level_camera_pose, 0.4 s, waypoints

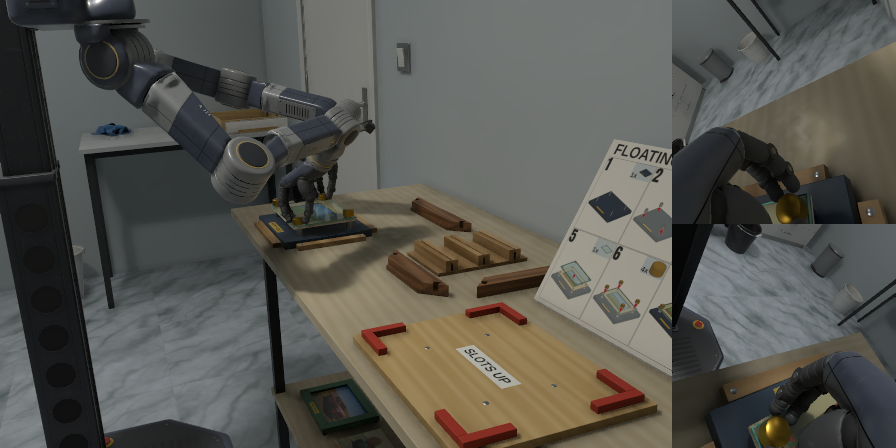R -105 401 1424, -1 100 0, -83 0 56, 26, tips 16 27 124, 24 67 126, 6 67 126, -10 41 61, -22 39 56. L -51 401 1636, -1 100 0, 62 0 -78, 23, tips 17 -29 123, 25 -65 125, 5 -67 125, -10 -42 56, -22 -42 51. Base. Camera 463, -1 28 96, 100 5 0
R474600606499600500417500556026t500500500i500500500m500500500r500500500l500500500 L487600659499600500562500422023t500500500i500500500m500500500r500500500l500500500 B500500500

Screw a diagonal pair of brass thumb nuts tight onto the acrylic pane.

R474600606499600500418500557021t499504500i500495500m500495500r500499504l501500504 L487600659500600500562500422020t498502502i499504500m501504500r500502510l501503509
